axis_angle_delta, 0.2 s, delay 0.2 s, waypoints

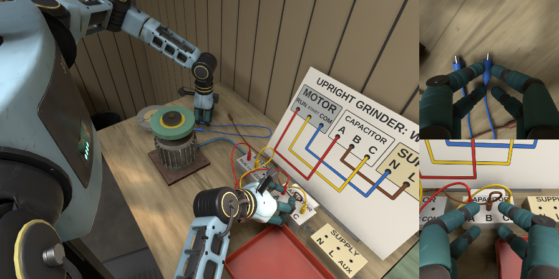R 479 -80 895, 80 15 -58, 22 -97 6, 22, tips 19 -19 131, 19 19 131, -19 20 131, -19 -20 131. L 420 346 817, -4 2 -100, 53 85 0, 6, tips 16 9 131, 19 -13 130, -19 -11 131, -19 10 131. Base. Camera 216 -342 1453, 22 66 -72, 95 -33 -2

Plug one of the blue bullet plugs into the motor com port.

right position: 0.0 0.0 0.0; gripper: 2.3; thumb: 0.0 0.0 0.0; index: 0.0 0.0 0.0; middle: 0.0 0.0 0.0; ring: 0.0 0.0 0.0
left position: 0.0 0.0 -0.2; rotation: -0.01 -1.00 0.04 0.2; gripper: 1.8; thumb: 0.3 0.7 0.0; index: 0.0 -0.4 0.1; middle: 0.0 -0.6 0.0; ring: 0.0 0.5 0.1
base: 0.0 0.0 0.0
